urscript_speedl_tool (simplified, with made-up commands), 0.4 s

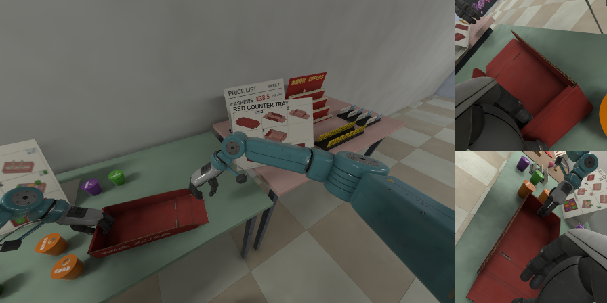R -77 454 312, 0 100 0, -99 0 -16, 22, tips 15 28 124, 21 65 126, 4 66 125. L -439 550 228, -4 100 -1, -96 -5 -29, 9, tips 14 -34 124, 18 -58 125, 4 -58 125. Base. Camera 1386, 0 64 77, 100 0 0

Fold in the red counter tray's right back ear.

right: speedl(in_tool([0.000, 0.000, 0.000, 0.00, 0.00, 0.00]), a=5)
right: rq_move(196)
right: set_thumb([0.000, 0.000, 0.000])
right: set_index([0.000, 0.000, 0.000])
right: set_middle([0.000, 0.000, 0.000])
left: speedl(in_tool([-0.022, -0.053, -0.111, 0.00, 0.00, 0.07]), a=5)
left: rq_move(153)
left: set_thumb([0.003, 0.041, 0.000])
left: set_index([0.005, -0.044, 0.003])
left: set_middle([0.000, -0.038, 0.000])
set_base([0.000, 0.000, 0.000])
